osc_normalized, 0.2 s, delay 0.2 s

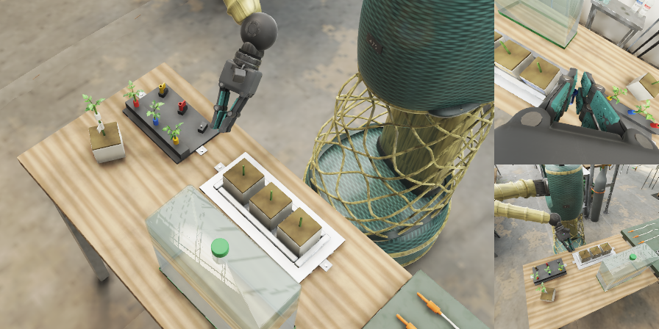R 628 -5 159, 65 38 -66, 51 -86 0, 10. Camera 973 753 1248, -26 -48 -84, -87 48 -1

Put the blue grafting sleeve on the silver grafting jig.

[0.017, 0.045, 0.008, 0.001, -0.002, -0.008, 1.00]
